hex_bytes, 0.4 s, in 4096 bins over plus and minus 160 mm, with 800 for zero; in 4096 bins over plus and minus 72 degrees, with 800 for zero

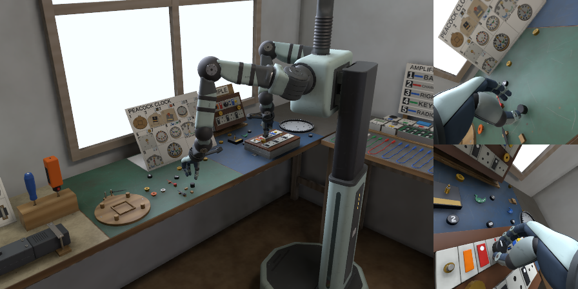R 233 735 1801, -1 100 0, 24 0 97, 20, tips 13 23 104, 19 56 105, 6 55 105, -8 36 47. L -119 747 1400, 0 100 0, 67 0 -74, 32, tips 13 -17 105, 20 -62 106, 5 -62 105, -8 -34 55. Base. Camera 800, -1 40 92, 100 2 0

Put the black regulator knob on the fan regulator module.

7FE7F58037FB7FD7F1B987E770B84D8088828278138828288008008008008008008008008009A5800800800800800800800800800800800800800800800
